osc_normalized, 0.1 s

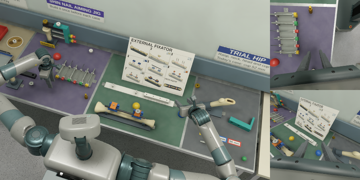R 585 -350 230, 67 37 -64, 48 -88 -1, 58. L 530 444 105, 0 -1 -100, -99 -17 0, 39. Base. Camera -350 -272 1635, 54 12 -83, 29 -95 6

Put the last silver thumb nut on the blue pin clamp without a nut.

[0.000, 0.002, 0.000, 0.000, 0.000, 0.000, 0.09, 0.006, 0.137, -0.028, -0.001, -0.001, 0.108, 0.39, 0.000, 0.000, 0.000]
